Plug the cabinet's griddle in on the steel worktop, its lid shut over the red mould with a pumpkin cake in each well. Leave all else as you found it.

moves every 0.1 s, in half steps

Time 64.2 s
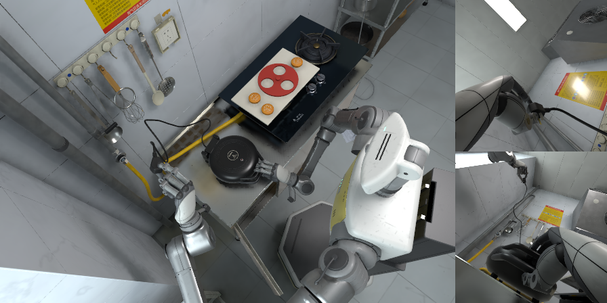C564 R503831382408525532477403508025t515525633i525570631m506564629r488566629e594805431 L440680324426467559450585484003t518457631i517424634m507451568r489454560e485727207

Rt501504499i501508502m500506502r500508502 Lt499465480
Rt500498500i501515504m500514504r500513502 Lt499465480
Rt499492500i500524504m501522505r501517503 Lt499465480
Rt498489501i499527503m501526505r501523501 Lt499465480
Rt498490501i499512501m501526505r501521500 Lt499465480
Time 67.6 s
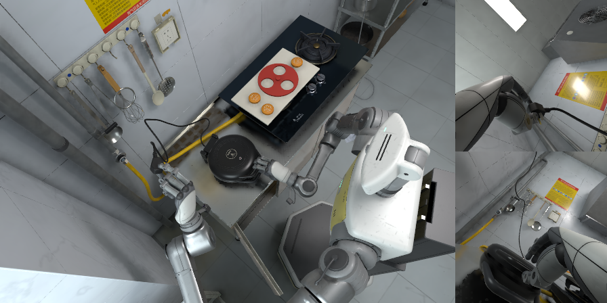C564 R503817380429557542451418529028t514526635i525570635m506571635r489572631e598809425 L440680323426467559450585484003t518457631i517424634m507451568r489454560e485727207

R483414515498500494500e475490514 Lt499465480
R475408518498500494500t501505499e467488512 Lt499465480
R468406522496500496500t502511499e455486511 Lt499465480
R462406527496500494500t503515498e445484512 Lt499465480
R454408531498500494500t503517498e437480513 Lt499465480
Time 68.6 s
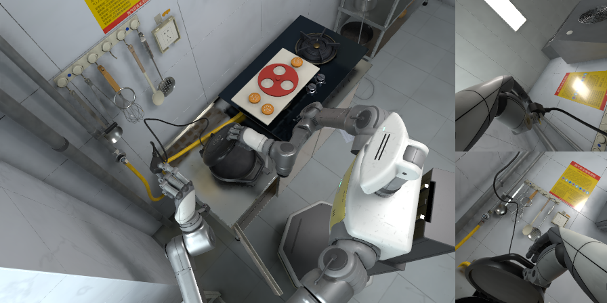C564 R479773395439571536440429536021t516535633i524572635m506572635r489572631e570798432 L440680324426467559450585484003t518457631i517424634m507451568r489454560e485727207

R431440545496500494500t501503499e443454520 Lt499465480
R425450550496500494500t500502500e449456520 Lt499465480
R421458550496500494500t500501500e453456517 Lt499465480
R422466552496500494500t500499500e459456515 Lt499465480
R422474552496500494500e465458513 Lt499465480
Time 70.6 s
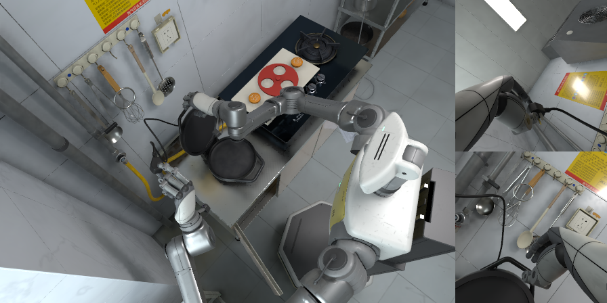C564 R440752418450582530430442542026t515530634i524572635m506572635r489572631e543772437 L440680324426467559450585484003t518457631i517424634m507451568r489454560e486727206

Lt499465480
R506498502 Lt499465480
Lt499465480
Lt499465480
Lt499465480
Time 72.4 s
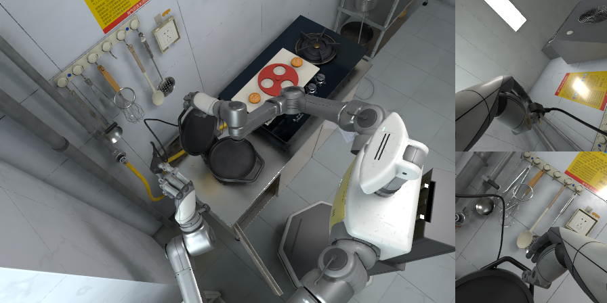C564 R440752418450582530430442542026t515530634i524572635m506572635r489572631e544772438 L440680324426467559450585484003t518457631i517424634m507451568r489454560e486727206

Rt495472501i501527502m500526502r499473474 Lt499465480
Rt495467498i500533498m500534500r500473456 Lt499465480
Rt496474497i500524497m500529498r500484452 Lt499465480
Rt498486497r501497467 Lt499465480
Rr501500487 Lt499465480
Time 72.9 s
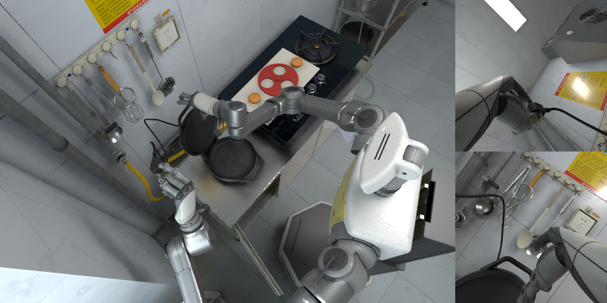C564 R440752418450582530430442542104t509491633i526611635m507611636r489543577e544772438 L440680324426467559450585484003t518457631i517424634m507451568r489454560e486727206

Rr501501495 Lt499465480
R508498503t500501501i500497501m500499500 Lt499465480
R538500523498496494500t501505501i500493501m500495500e528498528 Lt499465480
R574502547493492486500t501509501i500490501m500492500e560496554 Lt499465480
R593502559491490485500t502510501i500489500m500490500 Lt499465480
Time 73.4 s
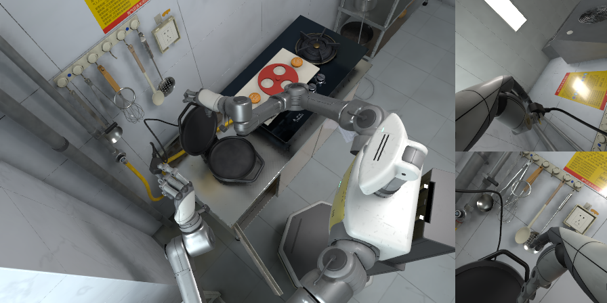C564 R448753422454584526426447541096t509494634i526605636m506608636r490544572e550772444 L440680323426467559450585484003t518457631i517424634m507451568r489454560e486727206

R597504561491490485500t501507500i500490499m500489500 Lt499465480
R593508561491494483500i500491500m500489500 Lt499465480
R591510562491496483500t501502499i500491500m500489500 Lt499465480
R587514562491500483500t501506500i500490500m500489500e585490542 Lt499465480
R585520564491504485500t501509500i500489500m500489500e585490536 Lt499465480
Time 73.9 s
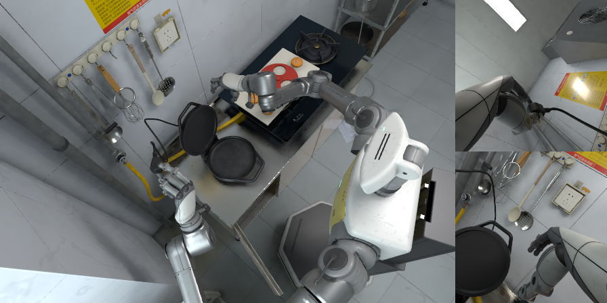C564 R473756439465592516417462541070t511504634i525589636m506591636r490544572e574771457 L440680324426467559450585484003t518457631i517424634m507451568r489454560e486727206

R583526566491510485500t502509500i500489500m500489500 Lt499465480
R581528568491514485500t501509500i500495500 Lt499465480
R577532567491516487500t502509500i500495500m500495500 Lt499465480
R575534567491518487500t502510500m500496500 Lt499465480
R575534567491518485500t501506500i500499500m500499500 Lt499465480
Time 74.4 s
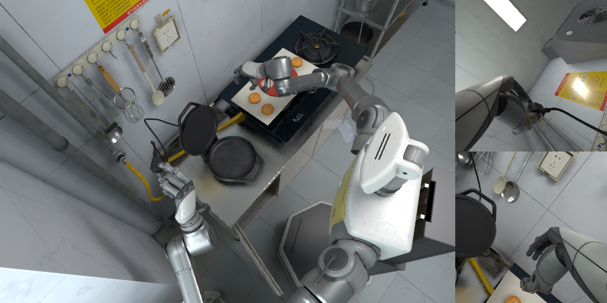C564 R492764455477597512418475552046t513517634i525579636m506579636r490544572e596771462 L440680324426467559450585484003t518457631i517424634m507451568r489454560e486727206

R577534569491518485500t501512498i499492499m500492498r500500498 Lt499465480
R577536567491518487500t500501500i500499500m500499500r500500499 Lt499465480
R575536567491518487500t500502500 Lt499465480
R575536567491518487500r500500501 Lt499465480
R575536567493518486500 Lt499465480
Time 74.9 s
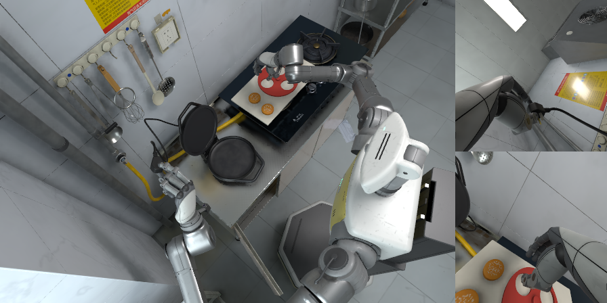C564 R515775476493600504427492568036t514524634i525576636m506576635r490544571e615770462 L440680324426467559450585484003t518457631i517424634m507451568r489454560e486727207

R571540563493514488500 Lt499465480
R564548557495512490500 Lt499465480
R552560548498508494500 Lt499465480
R539566539 Lt499465480
R524544522 Lt499465480
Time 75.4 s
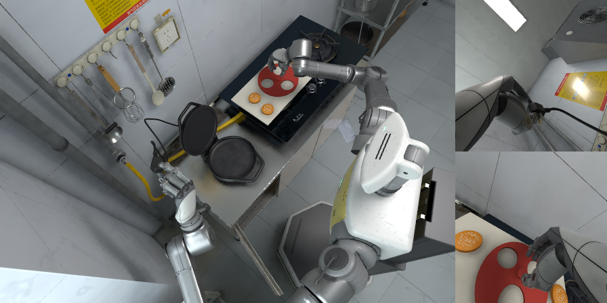C564 R531790491500600499433500574036t514524634i525576636m506577635r490544571e629773457 L440680324426467559450585484003t518457631i517424634m507451568r489454560e485727207

Lt499465480
R502500498 Lt499465480
Lt499465480
Lt499465480
Lt499465480
R500496498 Lt499465480
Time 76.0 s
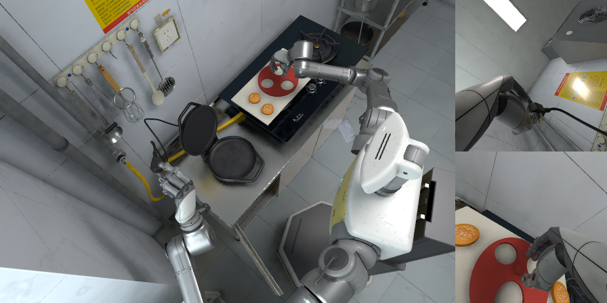C564 R532792492500600500433500574036t514524634i525576636m506577635r490544571e630774456 L440680324426467559450585484003t518457631i517424634m507451568r489454560e485727207

R498496496 Lt499465480
Lt499465480
Lt499465480
Lt499465480
Lt499465480
Lt499465480
R502502498 Lt499465480
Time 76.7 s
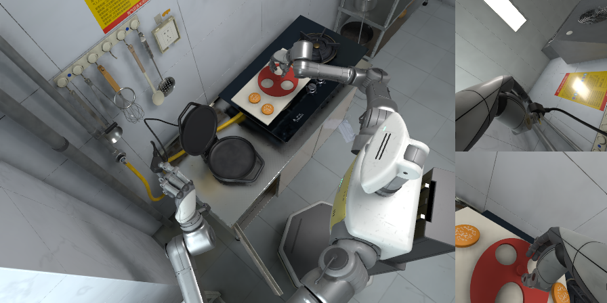C564 R531792492500600500433500574036t514524634i525576636m506577635r490544571e630774456 L440680324426467559450585484003t518457631i517424634m507451568r489454560e485727207

R502516498 Lt499465480
R504532496 Lt499465480
R504538496 Lt499465480
R502536496 Lt499465480
R502522496 Lt499465480
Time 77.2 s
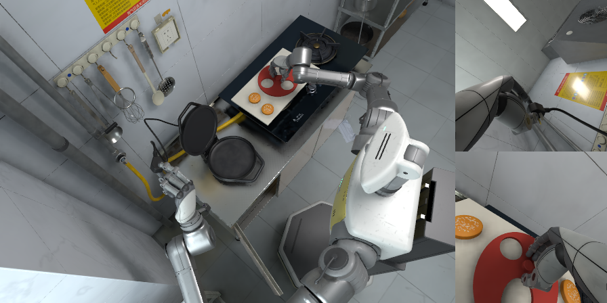C564 R531800491500600500433500574036t514524634i525576635m506576635r490544571e631778454 L440680324426467559450585484003t518457631i517424634m507451568r489454560e485727207

R502506498 Lt499465480
R502504498 Lt499465480
Rm501500500 Lt499465480
Lt499465480
Rt500502500i500499500m501499500 Lt499465480
Rt501505500i500495500m500495500 Lt499465480
Rt501508500i500492500m500492500 Lt499465480
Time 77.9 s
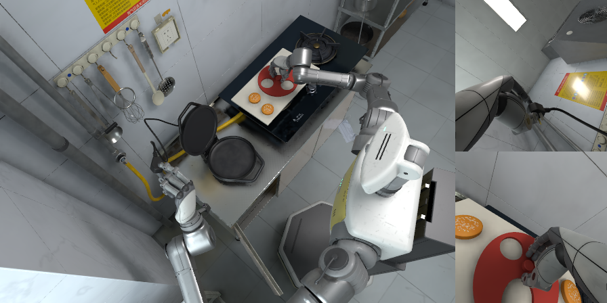C564 R531800491499600501433499574033t515526634i525575635m507575635r490544571e631779453 L440680324426467559450585484003t518457631i517424634m507451568r489454560e485727207

Rt502510500i500489500m500489500 Lt499465480
Rt500501500 Lt499465480
Rt501510497i499494498m499499498r500500499 Lt499465480
Rt502520493i498490496m499496496r500500497 Lt499465480
Rt502521494 Lt499465480
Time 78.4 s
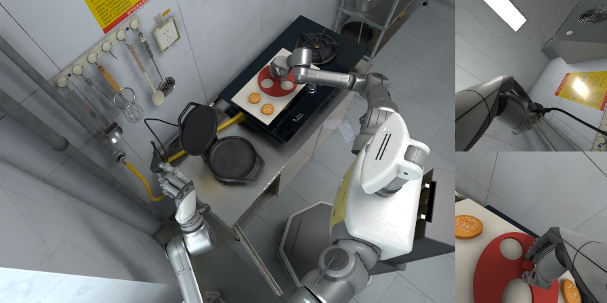C564 R531800491499600500433499574021t515530634i525568635m506566634r490544570e631779453 L440680324426467559450585484003t518457631i517424634m507451568r489454560e485727207

R500502500500500498500t501513497i500498499m500499500r500500497 Lt499465480
R498488500t500506499i500501500m500501501r500500497 Lt499465480
R498468498t500504499i500499500m500500501 Lt499465480
R498452494t500505499i500496499m500497499r500501498 Lt499465480
R497446488t500506499i500495499m500495499 Lt499465480
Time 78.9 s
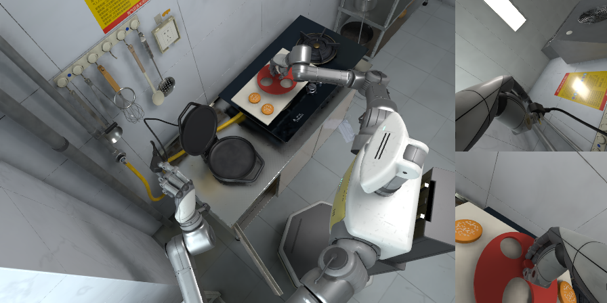C564 R531796491500600500433500574017t516535633i525569635m506567634r490544566e630776455 L440680324426467559450585484003t518457631i517424634m507451568r489454560e485727207

R484454467500496500500t500508498i500495499m500495498e479480518 Lt499465480
R466468444500494500500t500510498i499494499m500495498e467490514 Lt499465480
R452484425500492500500t501511497m500494498r500500499e453502509 Lt499465480
R446494416500490500500t501513496i499493498 Lt499465480
R443498412500488500500t501514496i499492498m500493498 Lt499465480
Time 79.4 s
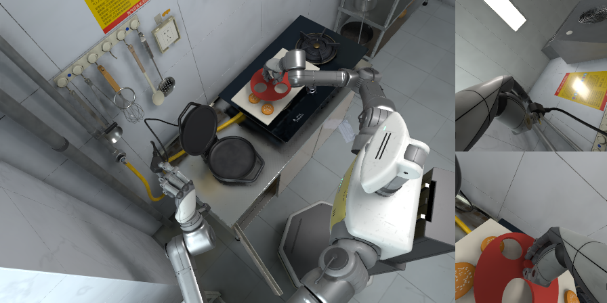C564 R522789478500600501430500571015t516535634i525567635m507566634r490545565e620775458 L440680324426467559450585484003t518457631i517424634m507451568r489454560e485727207

R443498410498488500500t501515496i499491498m500492497r500500499 Lt499465480
R445498412498490500500t501516495i498491497m499491496 Lt499465480
R445498412498490502500t502518494i498490497m499490496r499501499 Lt499465480
R445500412498488502500t502520493i498489496m499489495r499501499 Lt499465480
R445500412500488500500t502521493 Lt499465480
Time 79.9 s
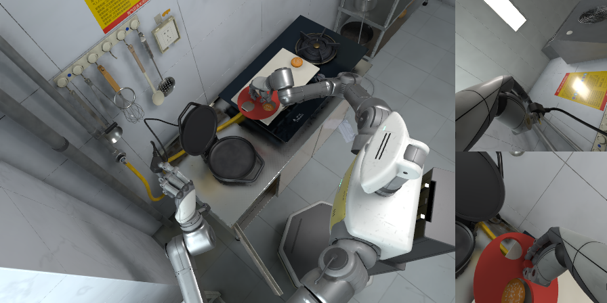C564 R506789451500600500422500563014t516535634i525566635m506565635r489546563e602780457 L440680324426467559450585484003t518457631i517424634m507451568r489454560e485727207

R445500412500488500500t502522492i498488496m500489495r500500499 Lt499465480
R443498412498488500500t503523492r500500499 Lt499465480
R446500414498490500500t503524491m500488494r500500498 Lt499465480
R446502414500490500500t503525491i498487496m500487494 Lt499465480
R448512416500490502500t503526490i498486495 Lt499465480
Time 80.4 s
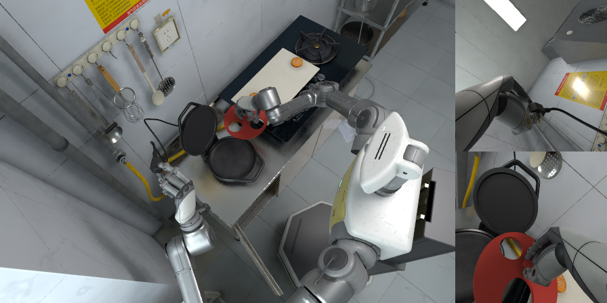C564 R490790427501600501416500554014t516536634i525566635m507565635r489546561e579784450 L440680324426467559450585484003t518457631i517424634m507451568r489454560e485727207

R450526419498490502500t503526489m499486493r500501499 Lt499465480
R455544427498490500500t503526490e457520465 Lt499465480
R461558437498492500500t503526490e471522466 Lt499465480
R466570444500492502500t503526490e483528465 Lt499465480
R470578450500494502500t503526490e493532464 Lt499465480
